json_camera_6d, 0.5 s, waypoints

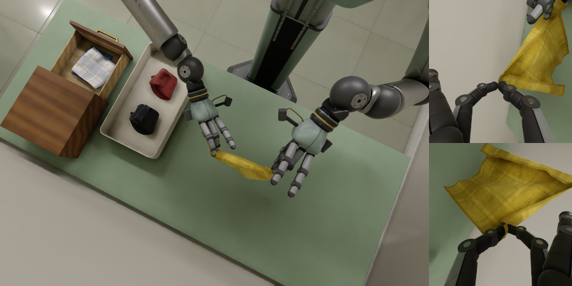R -3 8 740, 28 92 26, 35 16 -92, 0, tips 0 0 139, 23 99 132, 0 16 145, -23 49 147. L 159 63 607, -56 72 41, 18 -38 91, 0, tips 0 4 145, 23 -102 129, 0 -12 144, -23 -104 128. Base. Camera 1783, 0 -14 -99
{"right": {"position": [-0.003, 0.008, 0.740], "rotation": [0.891, -0.354, 0.283, 0.355, 0.156, -0.922], "gripper": 0.000, "thumb": [0.000, 0.000, 0.139], "index": [0.023, 0.099, 0.132], "middle": [0.000, 0.016, 0.145], "ring": [-0.023, 0.049, 0.147]}, "left": {"position": [0.159, 0.063, 0.607], "rotation": [-0.809, -0.580, -0.089, 0.176, -0.384, 0.906], "gripper": 0.000, "thumb": [0.000, 0.004, 0.145], "index": [0.023, -0.102, 0.129], "middle": [0.000, -0.012, 0.144], "ring": [-0.023, -0.104, 0.128]}, "base": [0.000, 0.000, 0.000]}

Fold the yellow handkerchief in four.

{"right": {"position": [-0.019, -0.012, 0.732], "rotation": [0.854, -0.421, 0.305, 0.432, 0.249, -0.866], "gripper": 0.000, "thumb": [0.000, 0.003, 0.137], "index": [0.023, 0.099, 0.132], "middle": [0.000, 0.001, 0.139], "ring": [-0.023, 0.049, 0.147]}, "left": {"position": [0.163, 0.059, 0.627], "rotation": [-0.689, -0.722, 0.067, 0.389, -0.289, 0.875], "gripper": 0.000, "thumb": [0.000, -0.007, 0.140], "index": [0.023, -0.102, 0.129], "middle": [0.000, 0.003, 0.138], "ring": [-0.023, -0.104, 0.128]}, "base": [0.000, 0.000, 0.000]}
